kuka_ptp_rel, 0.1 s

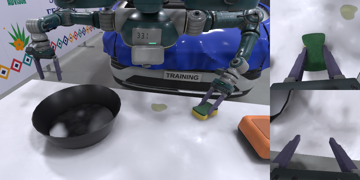R joints 85 103 -86 109 -89 87 5, 224 -439 860, 4 0 -100, 2 -100 0, 80. L joints 62 107 -109 124 -52 19 -79, 228 277 774, 43 -50 -75, -76 -64 -1, 40. Torso joints 466. Camera 825 80 1221, -83 -15 -53, -18 98 0

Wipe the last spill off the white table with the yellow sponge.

R: PTP_REL {A1 0.01, A2 -0.05, A3 0.02, A4 -0.02, A5 0.01, A6 0.01, A7 0.03}
L: PTP_REL {A1 -0.31, A2 0.10, A3 0.07, A4 0.50, A5 -0.82, A6 -0.40, A7 0.74}
L: GRIP(37.9)
